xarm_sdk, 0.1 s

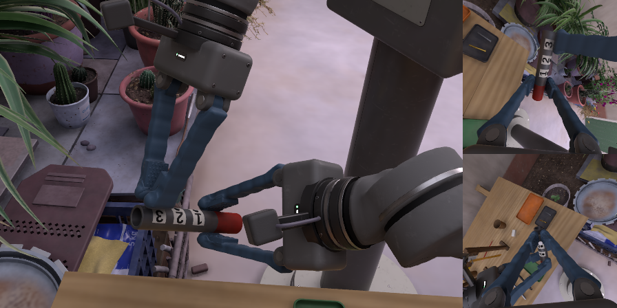R 619 217 282, 53 25 -81, 14 -97 -21, 4. L 560 230 214, 39 -71 -58, -41 -70 59, 24. Camera 715 544 637, -36 -65 -67, -87 49 0
right.set_servo_cartesian([618.6, 216.8, 282.0, -165.2, -33.4, -0.3])
right.set_gripper_position(29)
left.set_servo_cartesian([559.9, 229.8, 214.1, 134.6, -34.5, -0.4])
left.set_gripper_position(163)

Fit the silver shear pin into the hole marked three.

right.set_servo_cartesian([620.2, 217.3, 279.2, -165.1, -33.6, -0.3])
right.set_gripper_position(118)
left.set_servo_cartesian([559.8, 230.0, 215.3, 134.6, -34.9, -0.4])
left.set_gripper_position(0)
